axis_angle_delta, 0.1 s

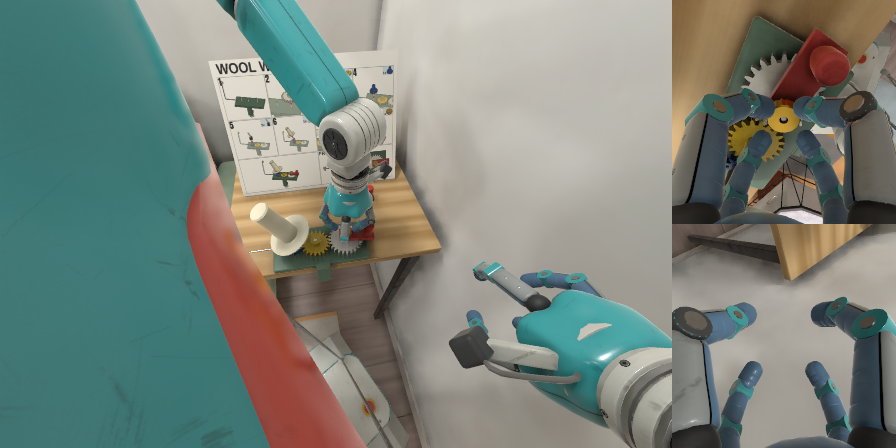R 316 11 954, 46 46 -76, 88 -12 46, 56, tips 0 -35 123, 34 0 123, 0 34 123, -34 0 123. L 296 264 823, -1 -1 -100, 72 -69 0, 28, tips 0 18 120, 18 0 121, 0 -23 122, -23 0 122. Base. Head 54 54. Camera 119 59 1206, 35 47 -81, 81 -59 0

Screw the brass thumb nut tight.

right position: 0.0 0.0 0.0; gripper: 5.6; thumb: 0.0 0.0 0.0; index: 0.0 0.0 0.0; middle: 0.0 0.0 0.0; ring: 0.0 0.0 0.0
left position: 0.7 0.3 2.5; rotation: 0.52 -0.49 0.70 3.2; gripper: 2.9; thumb: 0.0 0.2 0.0; index: 0.2 0.0 0.0; middle: 0.0 0.0 0.0; ring: 0.0 0.0 0.0
base: 0.0 0.0 0.0
